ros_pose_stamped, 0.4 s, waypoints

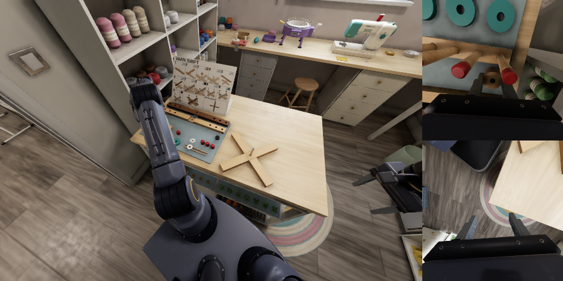R 406 -258 232, 0 0 -100, 75 66 0, 70. L 356 720 36, 0 0 -100, -26 96 0, 36. Base. Head 37 54. Camera 31 46 673, 47 36 -81, 61 -80 0
right_pose: {position: {x: 0.4063, y: -0.2580, z: 0.2324}, orientation: {x: 0.411, y: 0.911, z: 0.002, w: 0.001}}
right_gripper: {position: 0.0697}
left_pose: {position: {x: 0.3556, y: 0.7203, z: 0.0362}, orientation: {x: 0.133, y: -0.991, z: 0.002, w: 0.002}}
left_gripper: {position: 0.0363}
base: {forward: 0.0000, left: 0.0000, turn_left: 0.000}
head: {pan: 0.651, tilt: 0.936}

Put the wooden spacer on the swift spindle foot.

right_pose: {position: {x: 0.4062, y: -0.2582, z: 0.2325}, orientation: {x: 0.411, y: 0.911, z: 0.002, w: 0.001}}
left_pose: {position: {x: 0.3659, y: 0.6616, z: 0.0797}, orientation: {x: 0.133, y: -0.991, z: 0.001, w: 0.001}}
left_gripper: {position: 0.0003}
base: {forward: 0.0001, left: -0.0002, turn_left: 0.000}
